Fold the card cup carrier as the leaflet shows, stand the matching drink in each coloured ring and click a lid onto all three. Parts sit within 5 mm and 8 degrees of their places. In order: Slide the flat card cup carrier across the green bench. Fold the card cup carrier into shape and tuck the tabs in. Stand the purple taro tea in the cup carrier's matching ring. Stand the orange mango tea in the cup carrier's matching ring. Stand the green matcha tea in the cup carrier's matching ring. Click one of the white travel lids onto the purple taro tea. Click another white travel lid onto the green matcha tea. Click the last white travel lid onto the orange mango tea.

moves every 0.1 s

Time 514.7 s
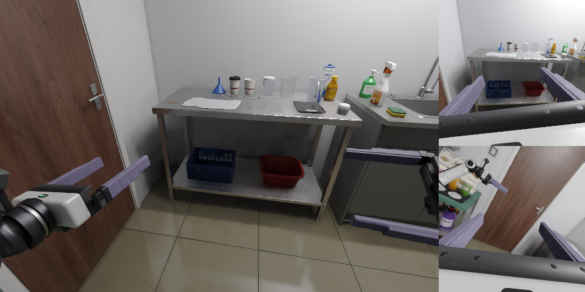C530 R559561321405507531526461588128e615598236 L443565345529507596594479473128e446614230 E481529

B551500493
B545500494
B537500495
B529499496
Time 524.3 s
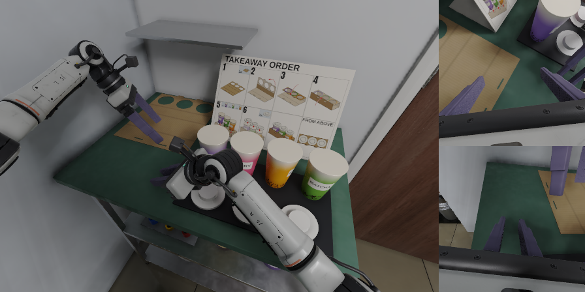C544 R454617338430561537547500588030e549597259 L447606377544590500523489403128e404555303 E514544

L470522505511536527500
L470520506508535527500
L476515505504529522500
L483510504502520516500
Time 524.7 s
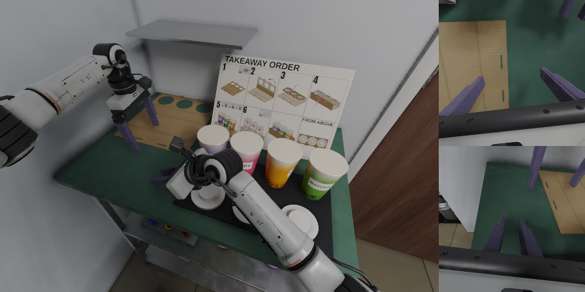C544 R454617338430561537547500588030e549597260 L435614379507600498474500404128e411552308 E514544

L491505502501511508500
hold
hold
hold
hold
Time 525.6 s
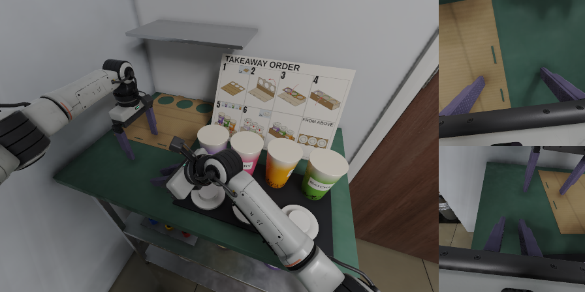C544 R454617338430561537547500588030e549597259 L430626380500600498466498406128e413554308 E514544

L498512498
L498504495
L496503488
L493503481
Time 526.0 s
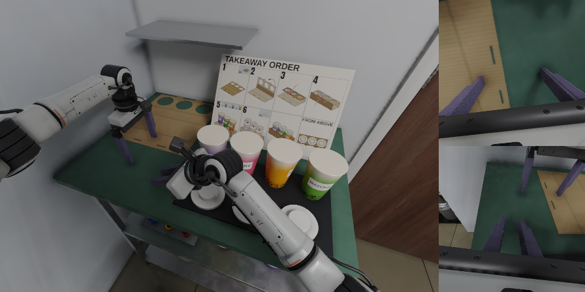C544 R454617338430561537547500589030e549597260 L429627377500600500466500406128e409556306 E514544

L490503476
L489502472
L488502467
L487502463
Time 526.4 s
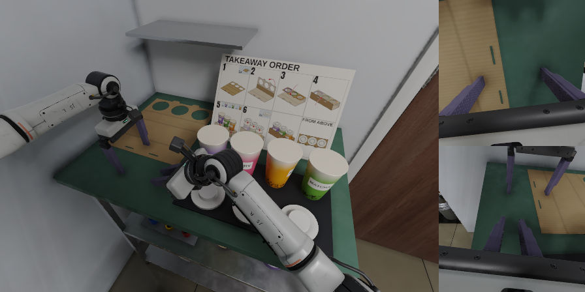C544 R454617338430561537546500589030e549597260 L424627365500600501466501406128e396558298 E514544

L485502460
L485503458
L484502456
L484502455
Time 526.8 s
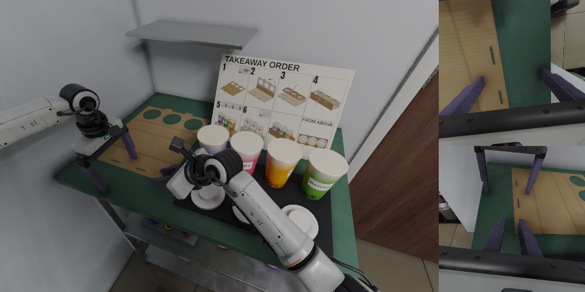C544 R454617338430561537546500589030e549597260 L418627348500600501466501406128e381555285 E514544

L484503456
L484503457
L485502459497500501500
L486502461
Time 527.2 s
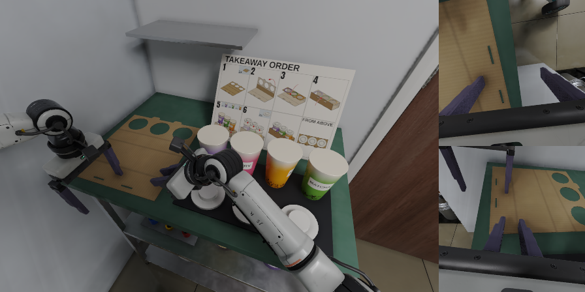C544 R454617338430561537546500589030e549597260 L412627330500600501466501406128e371548271 E514543

L488503465
L489503469
L491503474
L492503478
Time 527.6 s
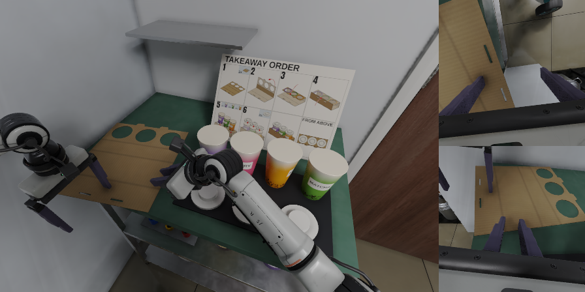C544 R454617338430561537546500589030e549597260 L408627319500600501466501406128e366540260 E514543

L494503484
L496502489
L498496493
L500488499
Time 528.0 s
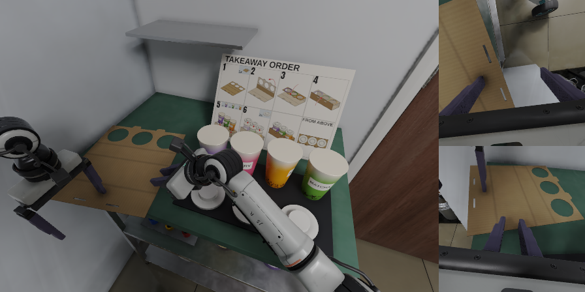C544 R454617338430561537547500589030e550597259 L406626315500600499466499406128e365537257 E514544

L504479512
L509477524
L513485536
L516494544499500500500
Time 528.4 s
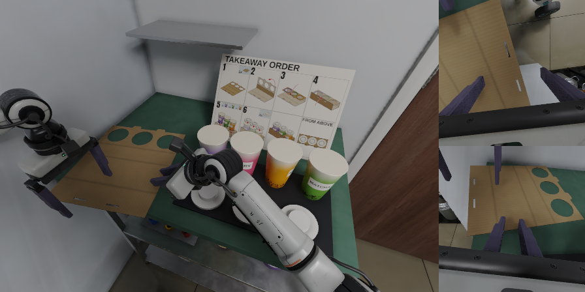C544 R454617338430561537547500588030e549597260 L411618327500600498466498406128e368543265 E514543

L518498547499500501500
L518498548499500501500
L517498549
L517498549500500501500
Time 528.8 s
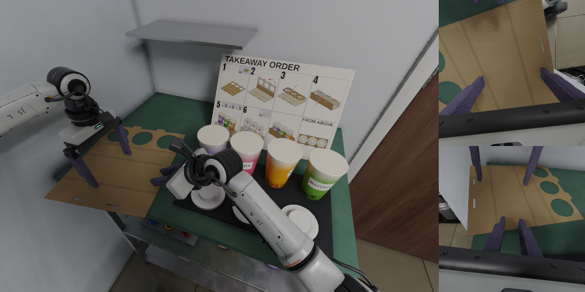C544 R454617338430561537547500588030e549597260 L418617349499600496466496406128e380554284 E514544

L517499548
L517499548500500501500
L515499545
L514499541501500501500
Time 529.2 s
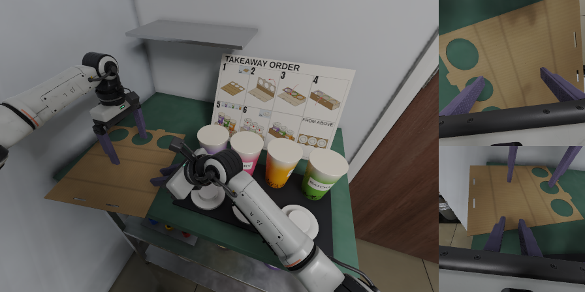C544 R454617338430561537547500588030e549597259 L426617368499600493467494406128e399556301 E514544

L511499535
L509499528
L504500516501500501500
L500500506
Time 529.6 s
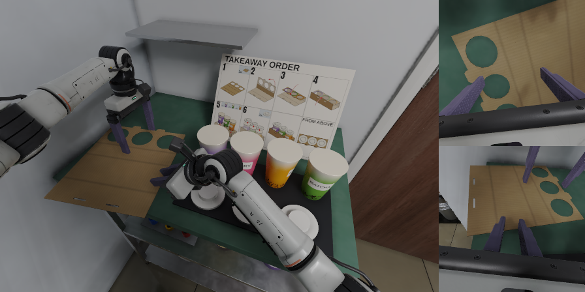C544 R454617338430561537547500588030e549597259 L429616378498600493467493406128e414552309 E514544

hold
hold
hold
hold
L489508498
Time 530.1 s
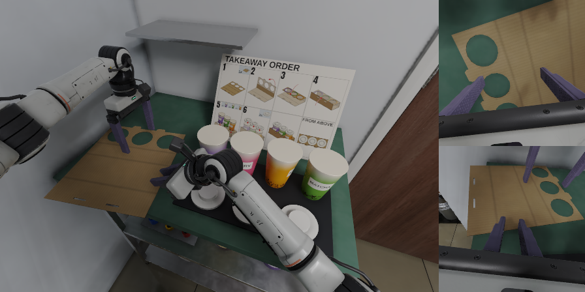C544 R454617338430561537547500589030e549597260 L429616378498600494467494406128e414552309 E514544

L480515495
L480518493
L485517494
L493516495
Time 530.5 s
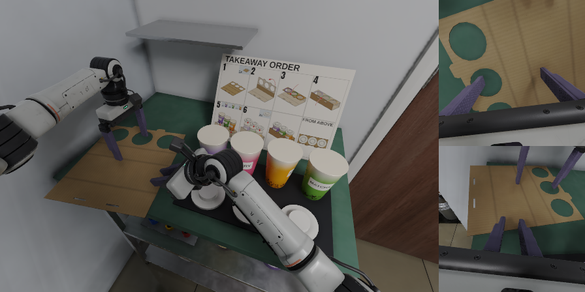C544 R454617338430561537547500589030e549597260 L421623376498600494467494406128e408555306 E514544

L502514495
L509508491
L514503487
L517502485
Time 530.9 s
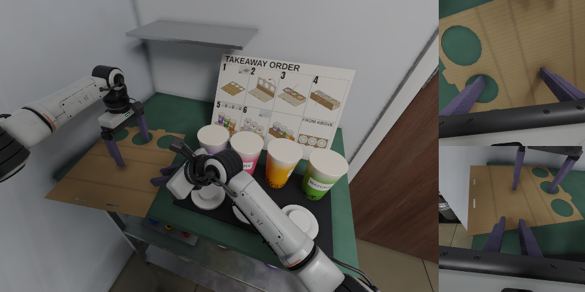C544 R454617338430561537547500589030e550597260 L424627372498600496467495406128e405558303 E514544

L517502484
L515502486
L513502487
L511502489
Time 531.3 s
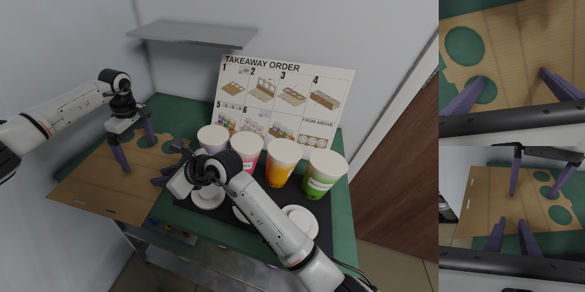C544 R454617338430561537547500589030e549597260 L430627367498600496467495406128e402560301 E514543

L509502491
L506502494
L504500497
L505492504
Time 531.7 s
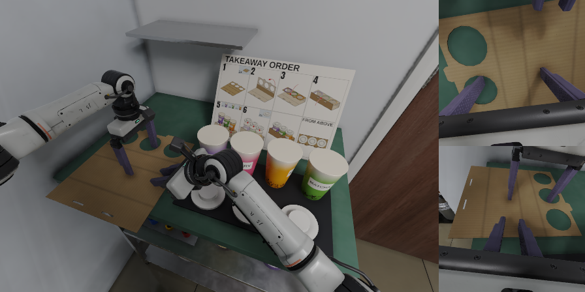C544 R454617338430561537547500589030e549597260 L433627364498600495467495406128e401560300 E514543

L510484512
L525484516
L537490517
L539494516501500500500
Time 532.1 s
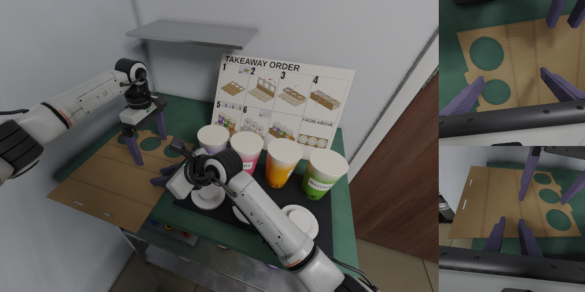C544 R454617338430561537547500588030e549597260 L443621371498600494467494406128e412557307 E514543

L535496514
L528496511
L522497509
L512498506
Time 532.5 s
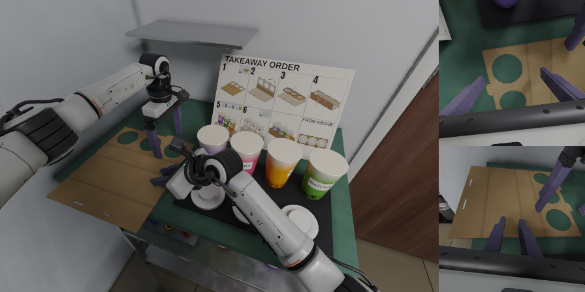C544 R454617338430561537547500588030e549597260 L456619376498600495467494406128e425554311 E514544

hold
hold
hold
R496507502500498500500e502495506
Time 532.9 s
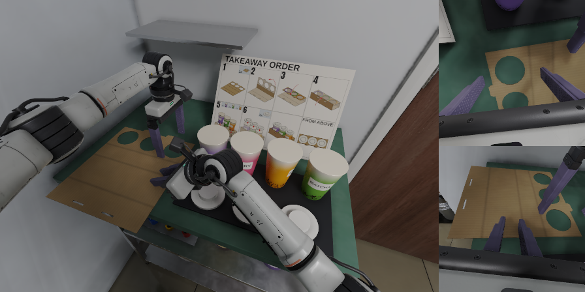C544 R454617338430561537547500589030e549597260 L457619376498600495467495406128e426554312 E514544

R492514503500497500500e503492510 L500500500500499500500
R493516503e501495506
R496514501500499500500e498500501
R498512500
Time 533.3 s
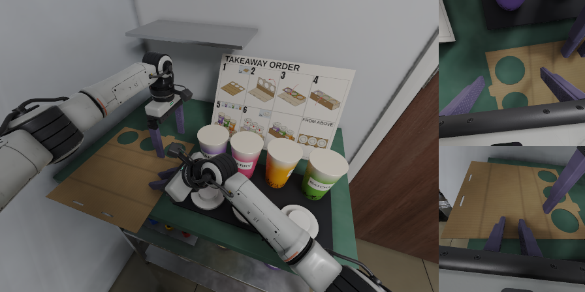C544 R451623339429562534544500590030e550595262 L457619376498600495468495406128e426554312 E514544

R500512501
R500513500
R502518499
R503519498
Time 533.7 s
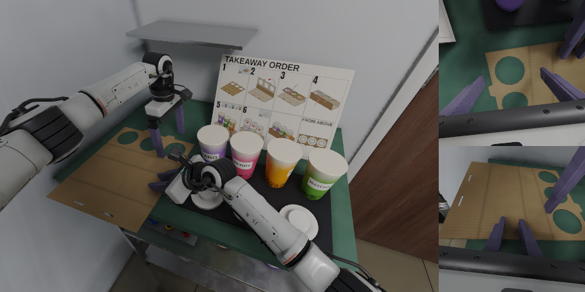C544 R450625340427559535544500590030e549595262 L457619376498600495468495406128e426554312 E514543

hold
hold
R505519499
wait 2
L499501502
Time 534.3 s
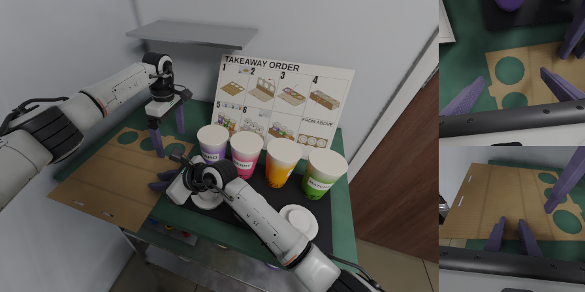C544 R450625340427558536544500590030e550596261 L457619376498600495468495406128e426554312 E514544

hold
L500502502
hold
hold
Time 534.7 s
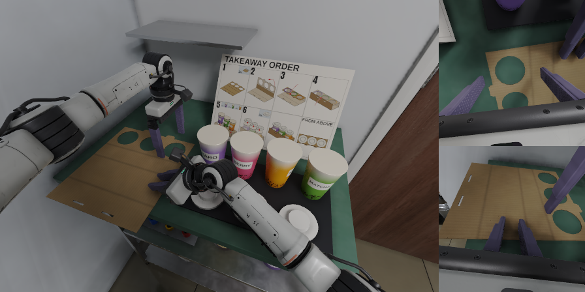C544 R450625340427558536544500590030e550596261 L457619377498600495468495406128e427554312 E514544

hold
L499512501
L499522500
L499521498
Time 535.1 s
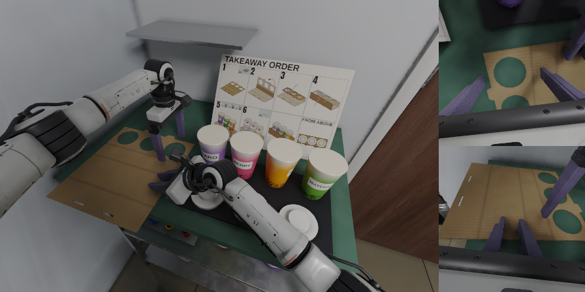C544 R450625340427558536544500590030e550596261 L457625376498600495468495406128e427556312 E514544

L499514497
L497507493
L495503490
L496499493
